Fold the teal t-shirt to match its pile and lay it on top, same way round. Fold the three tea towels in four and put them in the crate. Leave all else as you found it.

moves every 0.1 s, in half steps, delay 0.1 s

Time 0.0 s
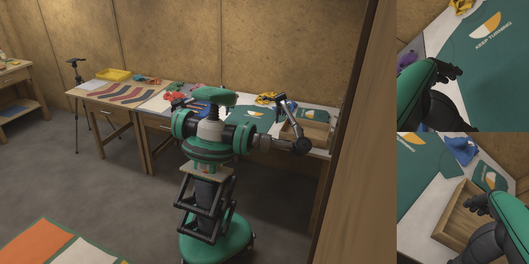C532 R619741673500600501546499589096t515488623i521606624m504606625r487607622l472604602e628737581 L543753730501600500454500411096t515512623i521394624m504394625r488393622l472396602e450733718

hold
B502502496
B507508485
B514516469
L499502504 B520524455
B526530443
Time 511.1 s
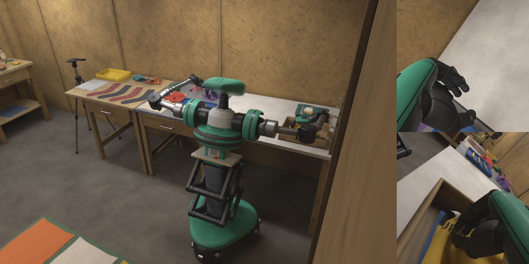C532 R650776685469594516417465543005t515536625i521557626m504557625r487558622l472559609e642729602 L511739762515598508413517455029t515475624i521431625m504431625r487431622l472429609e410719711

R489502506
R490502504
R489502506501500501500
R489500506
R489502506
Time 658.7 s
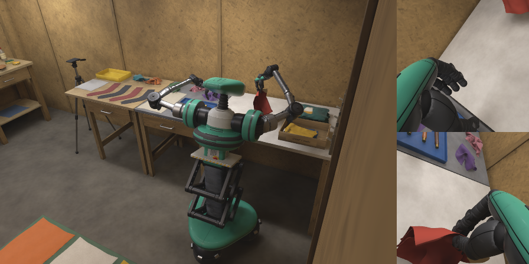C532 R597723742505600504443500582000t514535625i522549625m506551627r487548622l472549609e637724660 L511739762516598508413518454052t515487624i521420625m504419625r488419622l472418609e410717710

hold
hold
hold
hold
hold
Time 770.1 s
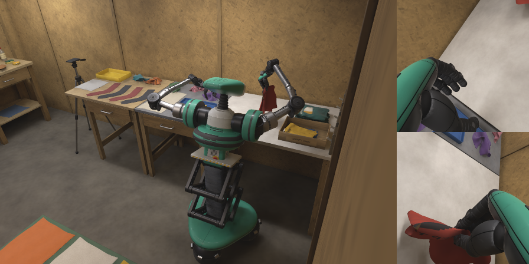C532 R609716732528596496440520577000t513538625i521550625m503549626r488547621l473549609e638712654 L509739764515598509413518455051t515486625i521420625m504420625r488419621l472417609e409718709

R558490459504504499500e520504449
R556494460503502500500
R558496459503502500500
R556498457503500500500
R558498459503500500500
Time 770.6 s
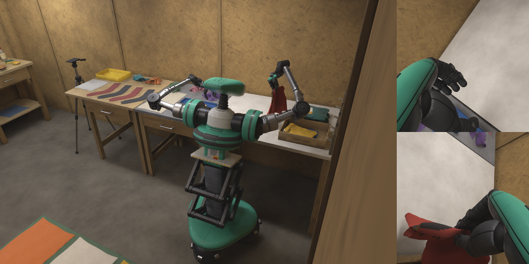C532 R624714722528596499442517579000t513538625i521550625m503549626r488547621l473549609e643714642 L509739764515598509413518455051t515486625i521420625m504420625r488419621l472417609e409718709

R558498459503500500500
R558498459503500500500
R558498459
R558498462
R558500462500498500500
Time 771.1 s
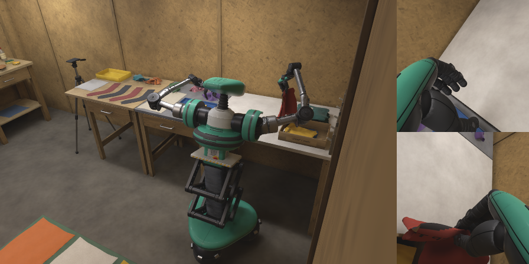C532 R639714712527596501441516579000t513538625i521550625m503549626r488547621l473549609e645717632 L509739763515598509413518455051t515486625i521420625m504420625r488419621l472417609e409718709

R556502460500494497500e503502466
R558504459499492496500e500500463
R558504459497490494500e500502475
R556504460497486494500
R556510460497484494500
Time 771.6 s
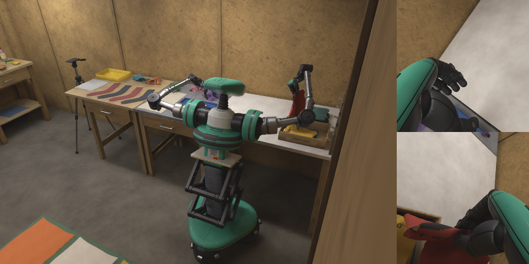C532 R654715702530595502436519574000t513538625i521550625m503549626r488547621l473549609e645718624 L509739763515598509413518455051t515486625i521420625m504420625r488419621l472417609e409718709

R558510462499484493500
R558510462499486493500
R556510463496486493500
R555512462496484493500
R554514463496484493500
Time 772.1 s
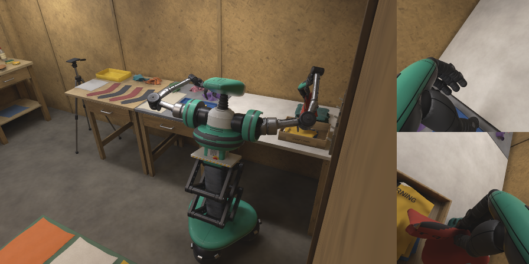C532 R668718692534594505427524564000t513538625i521550626m503549626r488547621l473549609e645720621 L509739763515598509413518455051t515486625i521420625m504420625r488419621l472417609e409718709

R555518462497484494500
R556520463496484493500
R556522463496482493500
R552522465494482494500
R542520472496486496500e501492496
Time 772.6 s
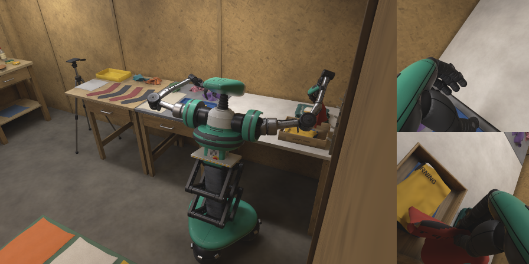C532 R683723683538592507419529551000t513538625i521550626m503549626r488547621l473549609e645720620 L509739764515598509413518455051t515486625i521420625m504420625r488419621l472417609e409718709

R531514480496490496500
R517506489499494496500
hold
hold
hold
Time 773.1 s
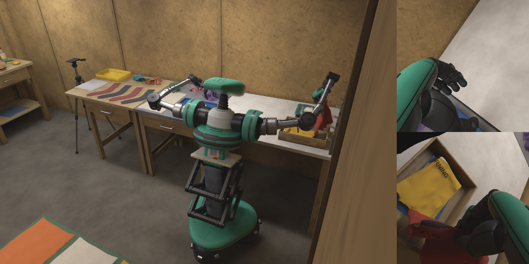C532 R687725680540592508417532547000t513538625i521550626m503549626r488547621l473549609e645719619 L509739764515598509413518455051t515486625i521420625m504420625r488419621l472417609e409718709

hold
hold
hold
hold
hold
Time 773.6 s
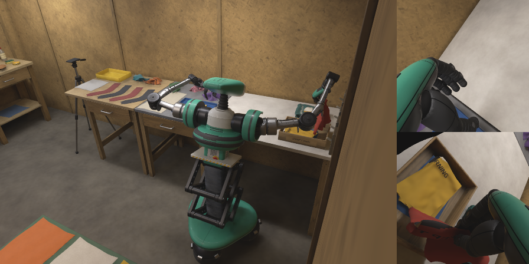C532 R687725680540592508418532547000t513538625i521550626m503549626r488547621l473549609e645719619 L509739764515598509413518455051t515486625i521420625m504420625r488419621l472417609e409718709

hold
hold
hold
hold
hold
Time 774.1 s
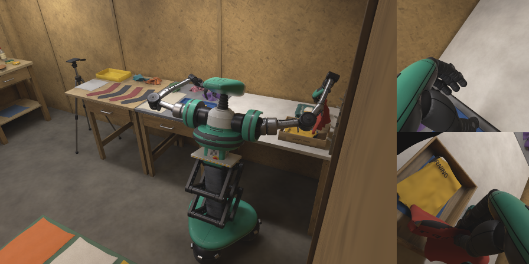C532 R687725680540592508418532547000t513538625i521550626m503549626r488547621l473549609e645719619 L509739764515598509413518455051t515486625i521420625m504420625r488419621l472417609e409718709

hold
hold
hold
hold
hold
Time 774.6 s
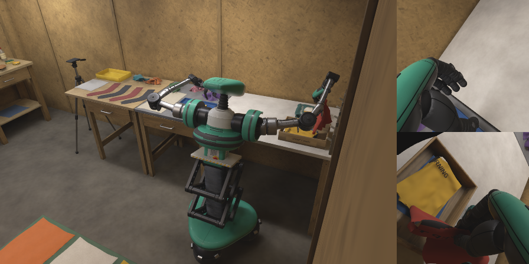C532 R687725680540592508418532547000t513538625i521550626m503549626r488547621l473549609e645719619 L509739764515598509413518455051t515486625i521420625m504420625r488419621l472417609e409718709

hold
hold
hold
hold
hold
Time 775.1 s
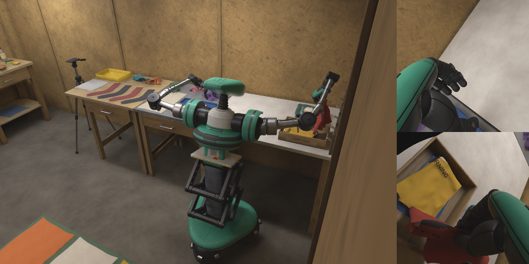C532 R687725680540592508418532547000t513538625i521550626m503549626r488547621l473549609e645719619 L509739764515598509413518455051t515486625i521420625m504420625r488419621l472417609e409718709

hold
hold
hold
hold
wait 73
R513504493
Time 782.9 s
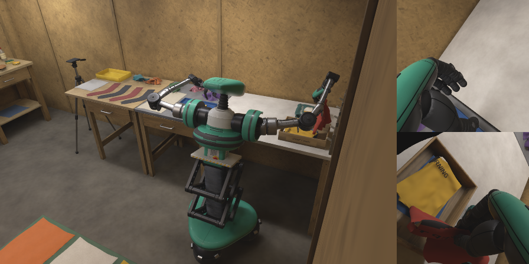C532 R687725680540592508418532547000t513538625i521550626m503549626r488547621l473549609e645719619 L509739764515598509413518455051t515486625i521420625m504420625r488419621l472417609e409718709

R523512486501498499500
R524522484
R516528487499498499500
R496534496494494500500
R475538506490492504500
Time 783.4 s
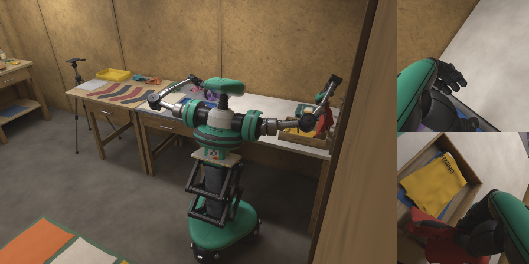C532 R691731678540591508417533544000t513538625i521550626m503549626r488547621l473549609e645721617 L509739763515598509413518455051t515486625i521420625m504420625r488419621l472417609e409718709

R463536514489492509500
R459530516490494510500
R459528516492496509500
R459530516492500509500
R462532516493500510500
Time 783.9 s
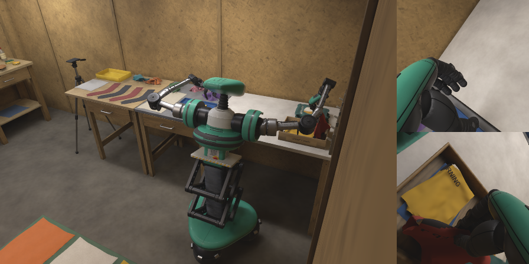C532 R681740681533594501413530538000t513538625i521550626m503549626r488547621l473549609e645724616 L509739764515598509413518455051t515486625i521420625m504420625r488419621l472417609e409718710

R465534516493500510500
R466536514494502509500
R466538514496502510500
R466538514496504510500
R466538514497504511500
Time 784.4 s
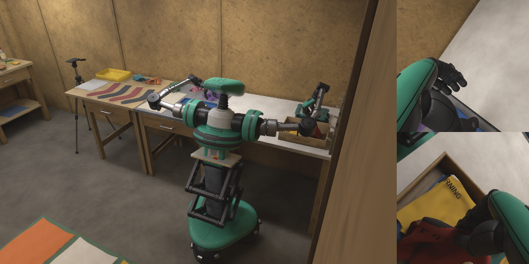C532 R672749685526597495411525538000t513538625i521550626m503549626r488547621l473549609e645726615 L509739763515598509413518455051t515486625i521420625m504420625r488419621l472417609e409718710

R468536513499502510500
R468536513499502510500
R468538516499504510500
R468538516500504511500
R468536516501504513500
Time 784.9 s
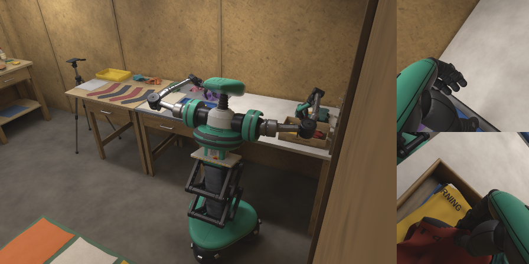C532 R663759689517598493410518540000t513538625i521550626m503549626r488547621l473549609e645729613 L509739764515598509413518455051t515486625i521420625m504420625r488419621l472417609e409718709

R469534514501504513500
R475528511501504510500
R482522507501502507500
R489512503501502504500
hold
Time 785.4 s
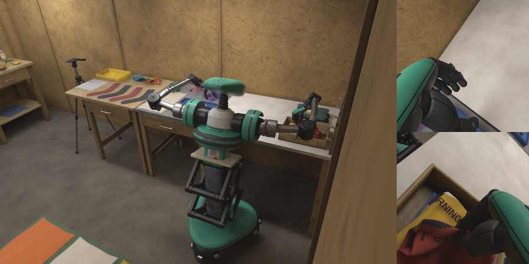C532 R657766691509599494410511543000t513538625i521550626m503549626r488547621l473549609e645730612 L509739764515598509413518455051t515486625i521420625m504420625r488419621l472417609e409718709

R500500500501500501500
hold
R500498500
hold
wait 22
R497504503499498499500
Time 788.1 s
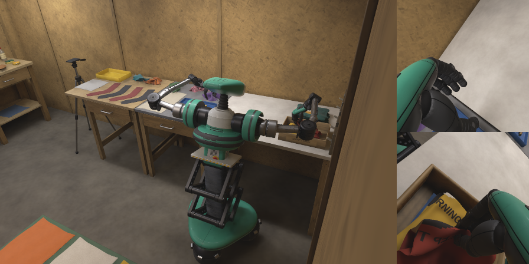C532 R657766691508599494410510543000t513538625i521550626m503549626r488547621l473549609e644730612 L509739764515598509413518455051t515486625i521420625m504420625r488419621l472417609e409718709

R492508506499494499500
R486514509499492499500e501496507
R484516510500490497500
R483516511500490497500
R483520511499490499500
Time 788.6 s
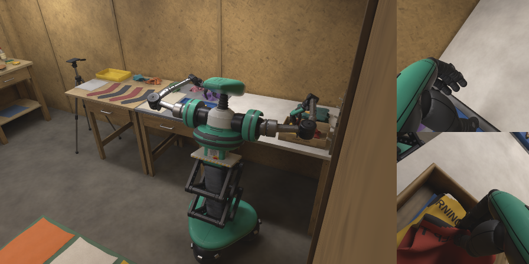C532 R654769693511599494408512536000t513538625i521550626m503549626r488547621l473549609e645730614 L509739763515598509413518455051t515486625i521420625m504420625r488419621l472417609e409718709

R484520513500490500500
R486518511504490501500
R489514509
R492512506503496503500
R496506504501498501500
